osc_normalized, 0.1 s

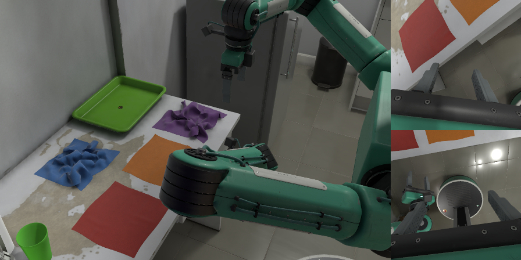R 499 -40 1121, 0 0 -100, 0 -100 0, 110. L 504 124 856, 64 9 -77, -56 -63 -54, 60. Base. Camera 235 839 1692, 31 -72 -62, -92 -40 1

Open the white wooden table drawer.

[0.000, 0.000, 0.000, 0.000, 0.000, 0.000, -1.00, 0.001, -0.099, -0.056, 0.038, -0.057, -0.082, -0.04, 0.000, 0.000, 0.000]
